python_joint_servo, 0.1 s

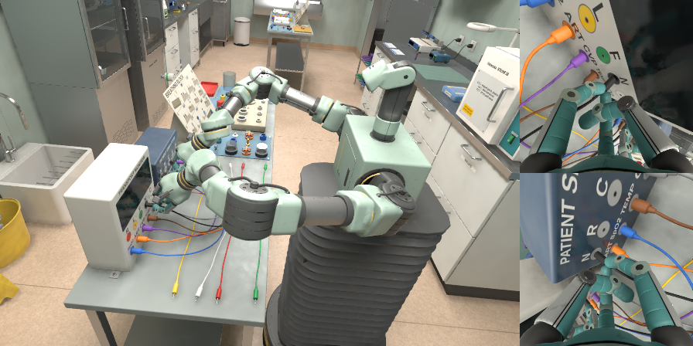R joints 107 19 -112 94 -136 71 77, 661 -56 969, 64 5 -77, -76 21 -62, 15, tips 0 28 102, 7 2 145, -9 5 146. L joints 107 28 -113 99 -139 63 74, 663 96 971, 68 -14 -72, 74 12 67, 16, tips 0 -29 103, 9 -5 146, -7 -5 145. Torso joints 308. Base. Camera 356 798 1614, 0 -82 -58, -100 -6 7
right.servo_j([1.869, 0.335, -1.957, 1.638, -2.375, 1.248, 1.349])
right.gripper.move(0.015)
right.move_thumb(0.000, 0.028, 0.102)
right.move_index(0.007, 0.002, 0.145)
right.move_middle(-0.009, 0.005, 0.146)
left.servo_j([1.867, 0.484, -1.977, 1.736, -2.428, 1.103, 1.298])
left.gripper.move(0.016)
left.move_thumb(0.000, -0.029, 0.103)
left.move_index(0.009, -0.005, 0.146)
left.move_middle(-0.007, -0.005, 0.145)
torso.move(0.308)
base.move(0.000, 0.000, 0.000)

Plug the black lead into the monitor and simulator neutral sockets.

right.servo_j([1.870, 0.337, -1.959, 1.640, -2.378, 1.249, 1.352])
right.gripper.move(0.011)
right.move_thumb(0.000, 0.029, 0.102)
right.move_index(-0.008, -0.002, 0.136)
right.move_middle(0.004, 0.001, 0.139)
left.servo_j([1.868, 0.484, -1.977, 1.737, -2.432, 1.104, 1.300])
left.gripper.move(0.027)
left.move_index(0.016, -0.009, 0.146)
left.move_middle(-0.019, -0.012, 0.144)
